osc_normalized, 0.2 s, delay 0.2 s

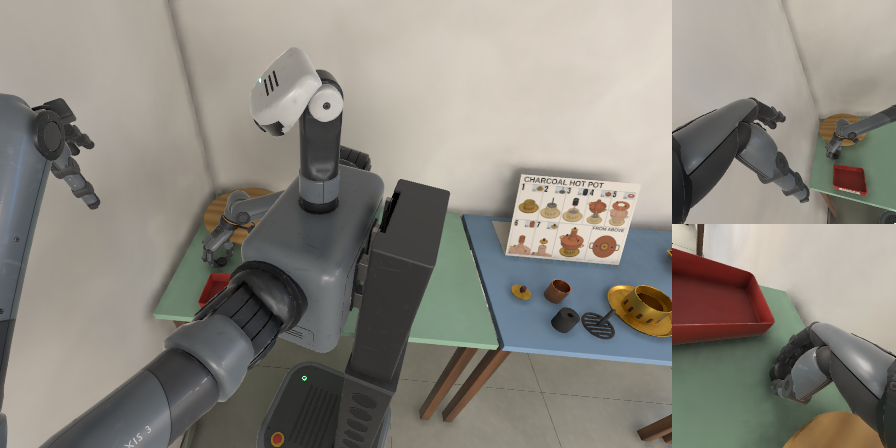R 479 -181 777, 0 -1 -100, 56 83 0, 26, tips 17 25 123, 25 67 124, 6 67 124, -13 42 57. L 360 150 1381, 0 -33 -94, -77 61 -21, 96, tips 17 13 122, 29 -106 123, 6 -107 125, -18 -107 121. Base. Camera -117 413 1678, 23 -70 -68, -94 -35 5

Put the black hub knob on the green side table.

[0.000, 0.000, 0.000, 0.000, 0.000, 0.000, 0.37, 0.000, -0.013, 0.000, 0.001, 0.012, -0.001, 0.000, 0.011, -0.001, 0.000, 0.000, 0.000, 0.000, 0.000, 0.000, 0.000, 0.000, 0.000, -1.00, 0.000, 0.000, 0.000, 0.000, 0.000, 0.000, 0.000, 0.000, 0.000, 0.000, 0.000, 0.000, 0.000, 0.000, 0.000]
